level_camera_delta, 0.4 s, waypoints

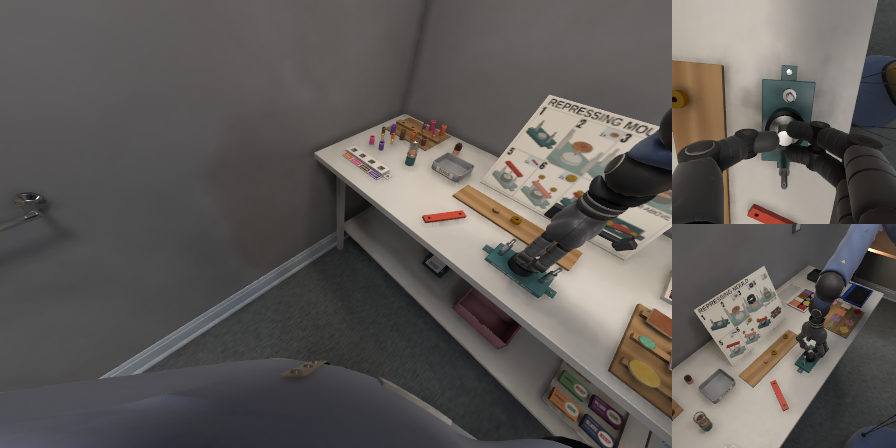R 484 488 289, 0 100 0, -79 0 -61, 6, tips 0 -17 159, 15 12 161, -15 12 161. Base. Camera 546, 0 77 63, 100 1 0

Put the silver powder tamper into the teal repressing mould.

R500499501500500500496t500500500i500499499m500499499 B500500500
